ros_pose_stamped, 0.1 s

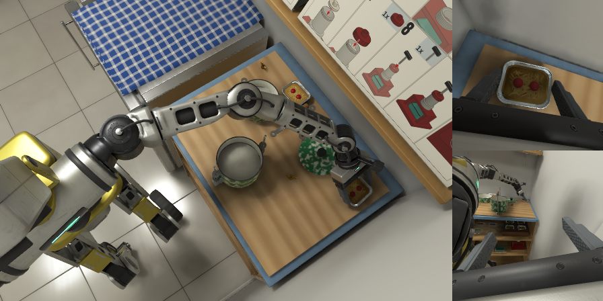R 179 -270 313, 41 90 -14, 87 -33 37, 110. L 559 597 46, 64 -10 -76, -15 -99 0, 85. Base. Camera 416 176 1055, -22 23 -95, 74 67 0
right_pose: {position: {x: 0.1793, y: -0.2703, z: 0.3133}, orientation: {x: -0.545, y: -0.524, z: -0.607, w: 0.244}}
right_gripper: {position: 0.1100}
left_pose: {position: {x: 0.5594, y: 0.5973, z: 0.0456}, orientation: {x: 0.937, y: -0.070, z: 0.342, w: 0.027}}
left_gripper: {position: 0.0845}
base: {forward: 0.0000, left: 0.0000, turn_left: 0.000}

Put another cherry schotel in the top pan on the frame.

left_pose: {position: {x: 0.5562, y: 0.5956, z: 0.0551}, orientation: {x: 0.937, y: -0.070, z: 0.341, w: 0.027}}
left_gripper: {position: 0.0807}
